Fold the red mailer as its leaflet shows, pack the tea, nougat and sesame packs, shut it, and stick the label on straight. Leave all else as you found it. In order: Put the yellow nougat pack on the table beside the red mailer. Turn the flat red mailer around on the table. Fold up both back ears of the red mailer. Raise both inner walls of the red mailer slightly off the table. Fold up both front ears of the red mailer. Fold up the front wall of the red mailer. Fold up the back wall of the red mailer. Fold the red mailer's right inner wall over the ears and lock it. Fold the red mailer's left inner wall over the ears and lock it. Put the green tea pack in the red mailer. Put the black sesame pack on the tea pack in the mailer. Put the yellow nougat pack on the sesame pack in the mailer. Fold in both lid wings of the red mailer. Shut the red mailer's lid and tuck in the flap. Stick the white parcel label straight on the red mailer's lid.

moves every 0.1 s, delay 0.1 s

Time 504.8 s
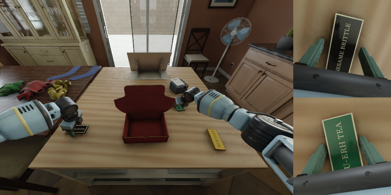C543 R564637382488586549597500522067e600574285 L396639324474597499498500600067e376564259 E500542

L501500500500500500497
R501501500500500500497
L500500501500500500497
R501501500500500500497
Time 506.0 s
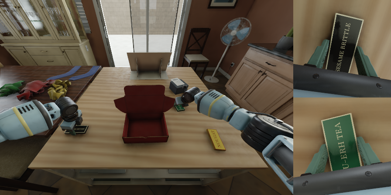C543 R564637382489586549597500522058e600574285 L396639324474597499498500600049e376564259 E500542

L500500500500500500497
hold
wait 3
R500488500 L500490501500503500500
R501473498 L501481501500507500500
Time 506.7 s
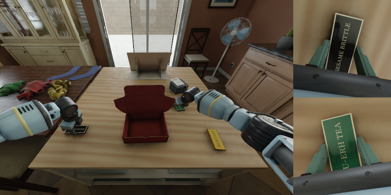C543 R564636381489587549598500522058e600573284 L396637324474597500499500600049e376563258 E500542

R505461490 L502477500500512500500
R510461478500501500500 L502478499500516500500
R515470466500502500500e542485479 L504478499500518500500
R518482457500502500500e544488473 L507479499500518500500
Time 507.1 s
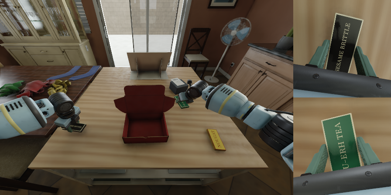C543 R567622375490586549598499521058e609568282 L397629324475597505518500598049e374560256 E500542

R520492452499502500500 L510482498500518500500
R518495451499503501500 L512483497500517500500
R511496449500503501500 L513485495500517500500
R501495449500503500500 L515487495500518500500e497492497
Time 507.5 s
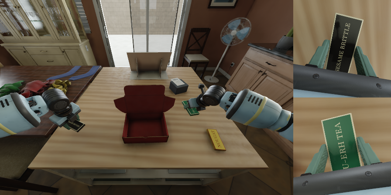C543 R575618352492586550599500517058e630564265 L402620323477597512546500589049e371557253 E500542

R487494452 L517489494500518500500
R474493457500502500500 L518492494500517500500
R466493461500503500500e497502503 L518493494499518500500
R462493464500503500500e492502510 L519493494499518500500
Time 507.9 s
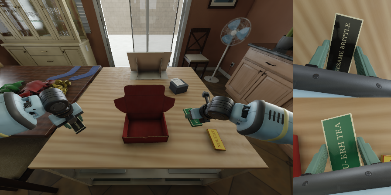C543 R566615332494586550599499513058e634564261 L410616320481597518569500573049e370555253 E500542

R462492465500503500500e488504514 L520493493500517500500
R461492465e483507517 L520493493500518499500
R461492466499502500500e478509521 L519493493500518499500
R460493469499503500500e472510525 L519493493500518500500
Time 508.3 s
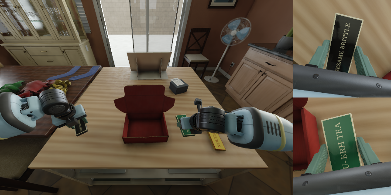C543 R552613319495586550599499510058e629566266 L418613318486597521584500555049e370554253 E500542

R456494476500503500500e464511529 L519493493500518500500
R452494486500503500500e455509533 L520492493500517500500
R451495500500503500500 L519493493500517500500
R451496513 L519494493500518500500
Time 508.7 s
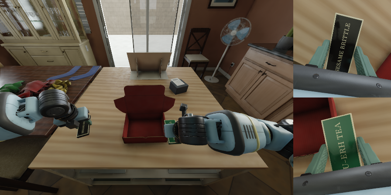C543 R532610310498587550600499505058e613570278 L426610315492597524595500531049e370553253 E500542

R453496521500501501500 L519493493500518499500
R455499524 L520492492500516499500
R456504526e456499514 L523491491500511500500
R459511526e460500510 L524491491500505500500
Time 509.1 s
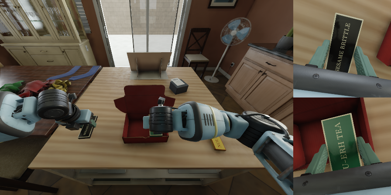C543 R512609319498587550600500503058e592572288 L435607312499597525600500506049e371553254 E500542

R473527521e474508502 L516494494
R489542513e489517495
R498547507e497521492
R501544503e499520492
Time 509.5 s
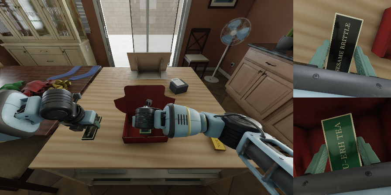C543 R502623327499587550600500503058e580576289 L440605310499597526600500504049e373552258 E500542

R501533501e500515494
R501522500500500500500e500510495
R501514499e500506497
R501511499500500500520
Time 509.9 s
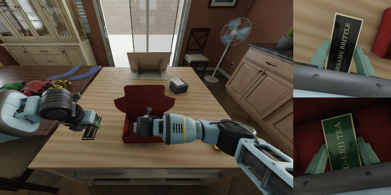C543 R502635327499587550600500503058e579582287 L440605310499597526600500504049e373552258 E500542

R500507500
hold
hold
hold
hold
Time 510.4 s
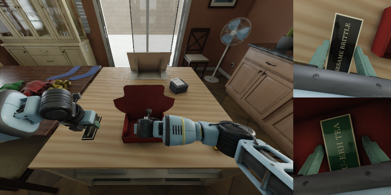C543 R502637327498586550600500503077e579583286 L440605310499597526600500504049e373552258 E500542

R500489500
R500475500 L502500501
R503460500498501500500 L512500503
R508455497496502500500e506477509 L525501505e517500522
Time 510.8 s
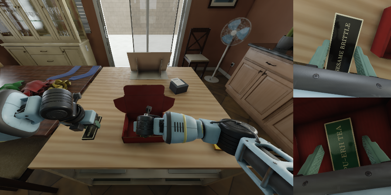C543 R502630327498587550600500503078e580581287 L441605310499597525600500504049e373552258 E500542

R518457495496502500500 L537503508
R529464491496502500500 L545503510
R540476488496502500500 L549503510
R546486486496502500508 L549503510
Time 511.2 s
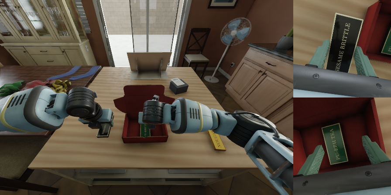C543 R512612324499589545600501500078e587573289 L458606314499597525600500504049e384554270 E500542

R549492485495502500500e545493485 L550503510e543502531
R549494485495502500500e545491482 L549503510
R549495485496502500500e543491479 L548503511
R549496484496502499500 L548504510500501501500
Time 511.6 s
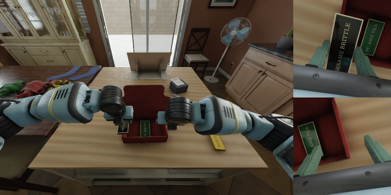C543 R533609318500592539600501498086e606570283 L479608318499597525600500504049e402556284 E500542

R549497485495502500500 L548506511
R549499485495502500500 L546511512501500500500
R549502485496502500500 L533525512
R548504485496502500500 L518536511e520516501
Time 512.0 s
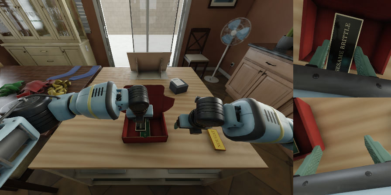C543 R556608311501595532600501494086e628566267 L500614324498597526600501504049e425560292 E500542

R549506484495502500500 L506542508e510518498
R548507485495502499500 L501539505e503519496
R548508485496502500500 L500529501e502514497
R548508485496502500500 L499518500
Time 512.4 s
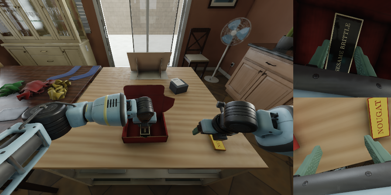C543 R578611304502597526600500491086e643560248 L502630326498597526600501503049e429567291 E500542

R548508485497501500500 L499512500
R546508486498501500500 L499510500500500500520
R539507488 L500506500
R531506491499500500500
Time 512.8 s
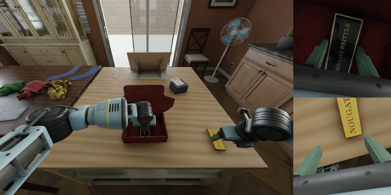C543 R596614299502597523599500490086e649554234 L502634326499597526600501503063e429569291 E500542

R517503495
R506501498
hold
hold
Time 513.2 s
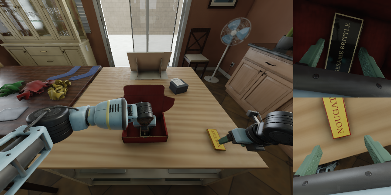C543 R602616297502597523600500490086e651551226 L502634326499597526600500503069e429569291 E500542

R500507510 L500487500500502499500
R500514520 L500474500501504499500
R500520526 L501469501503509498500
R500524528 L502469500503514497500
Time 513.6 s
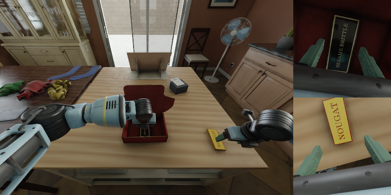C543 R602621304502597522600500490086e649555232 L502625326502596528600499496069e426566291 E500542

R500529524e492514522 L500469499504517496500e482482500
R500531519 L499468498504518496500
R501525511 L496470495504517496500
R501519504 L494472492504516496497
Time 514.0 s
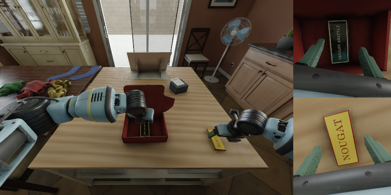C543 R602632312502597522600500490086e646560239 L502613326514594531596495473069e420560291 E500542

R500514500500500499500 L490475488504516496496
R500511500500500499497 L486478486504517496497
R500507500 L481481486504517496500
R500502500500500500497 L479483489504517496497
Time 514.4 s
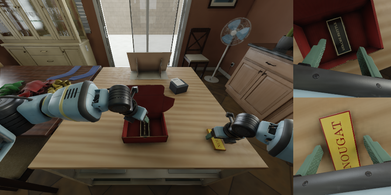C543 R603638313503597522600499490083e645563241 L497603320527591532586492450063e408556287 E500542

L477484493504517496500e465492480
R500499500500500500497 L475486497504517496497e466492478
L474487501504517496500
R500501500500500500497 L474488504504517496497
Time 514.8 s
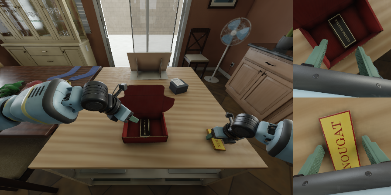C543 R602638313503597522600499490077e645563241 L485596318542586528568491427057e389553276 E500542

R500500500 L474488507505517496500
R500500500500500500497 L474489508505517496497
L474489509505517496500
R500500500500500500497 L474490509504517497497
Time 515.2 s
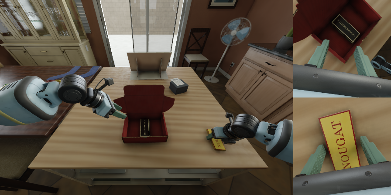C543 R602638313503597522600499490071e645563241 L474591321554582522546493412051e380553267 E500542

L474491510504517497500
R500500500500500500497 L475492512505517496497
L477494516505517496500
R500500500500500500497 L478496519505517497500
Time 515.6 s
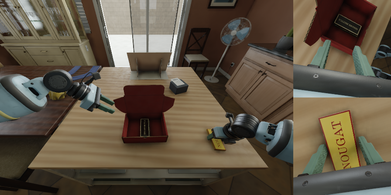C543 R602638313503597522600499490065e645563241 L463587326562577512522497403045e377554263 E500542

L482499524504516497500e509502511
R500500500500500500497 L485502529503513497500
L489505530502508499500
R500500500500500500497 L492507528
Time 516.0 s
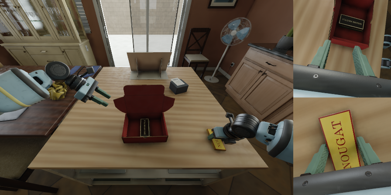C543 R602638313503597522600499490059e645563240 L456587336567574503504500400045e380555267 E500542

R500500500 L496505518501500500500
R500500500500500500497
hold
hold
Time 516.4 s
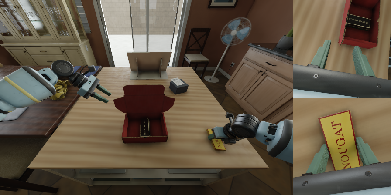C543 R602638313503597522600499490055e645563240 L455589342567574503503501400045e385556271 E500542

R500487500
R498472500
R489461501
R479458500500499500500
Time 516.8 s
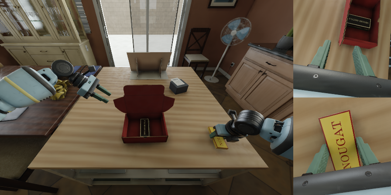C543 R601628313503597523600499490055e646560240 L455589342567574503503501400045e385556271 E500542

R466464500500498500500
R457474499500498500500e489502525
R452481499500498500500e485505531
R451485500500498500500e482507533
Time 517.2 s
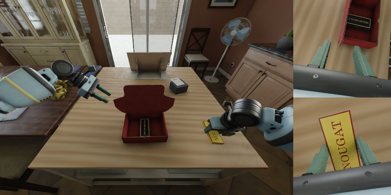C543 R586616312502597523600499493055e643560246 L455589342567574503503501400045e385556271 E500542

R449487499500497501500e477509535
R449487500e474508536
R449489501500498500500e469507538
R449490503500497500500
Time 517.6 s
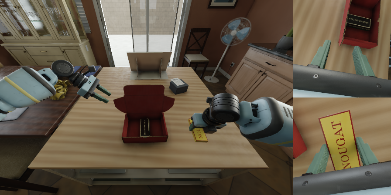C543 R564610312501597523600500496055e634563261 L455589342567574503503501400045e385556271 E500542

R449492505
R449495507500498501500
R449497511500497501500
R448500513500497500500e454501529 L500500500
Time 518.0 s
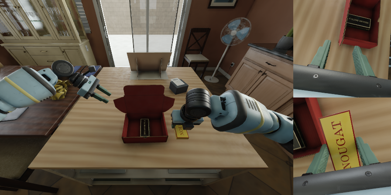C543 R542608314500597522600500500055e617567277 L455589342567574503503501400045e385556271 E500542

R449501514500498500500
R449501514500498500500
R450502514
R451505515
